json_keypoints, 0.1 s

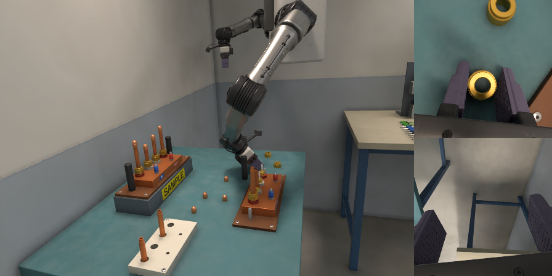R 308 -399 413, 0 0 -100, 0 -100 0, 94. L 191 193 23, -62 -16 -76, -25 97 0, 31. Base. Camera 291 1345 519, 9 -95 -30, -99 -7 -8
{"right": {"points": [308.4, -398.6, 532.9, 308.4, -341.6, 412.9, 308.4, -455.6, 412.9]}, "left": {"points": [265.5, 212.8, 114.7, 184.3, 217.7, 22.8, 197.1, 168.4, 23.0]}, "base": [0.0, 0.0, 0.000]}

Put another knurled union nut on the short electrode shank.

{"left": {"points": [265.5, 213.3, 121.4, 188.3, 203.2, 29.4, 193.4, 183.9, 29.5]}, "base": [0.0, -0.1, 0.000]}
